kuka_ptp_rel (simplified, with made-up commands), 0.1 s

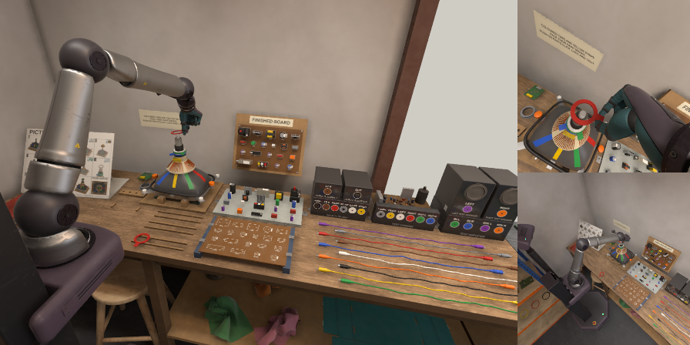R joints 4 34 -10 76 36 41 -32, 690 -37 319, 1 19 -98, 100 5 2, 3, tips 16 34 124, 16 58 126, 7 45 62, -10 43 56, -22 42 51. Torso joints 683. Base. Camera -336 -544 708, 87 16 -46, 20 -98 3

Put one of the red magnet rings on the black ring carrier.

PTP_REL {A1 0.23, A2 0.30, A3 0.55, A4 0.92, A5 0.39, A6 -1.37, A7 -0.97}
GRIP(0.0)
